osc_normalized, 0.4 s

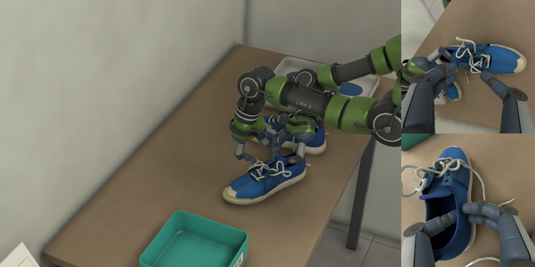R 497 37 47, 35 56 -75, 82 -57 -3, 1, tips 0 -16 128, 12 0 125, -12 6 129. L 514 125 138, -21 -39 -90, 57 70 -44, 42, tips 0 30 145, 12 -28 147, -12 -29 147. Base. Camera 23 1438 1213, 37 -72 -59, -89 -45 -1

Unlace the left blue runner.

[0.000, 0.000, 0.000, 0.000, 0.000, 0.000, 1.00, 0.000, 0.000, 0.000, 0.000, 0.000, 0.000, 0.000, 0.000, 0.000, -0.001, 0.005, 0.002, 0.004, 0.016, 0.016, 0.36, 0.000, -0.004, 0.006, 0.000, 0.000, 0.000, 0.000, 0.007, 0.002, 0.000, 0.000, 0.000]
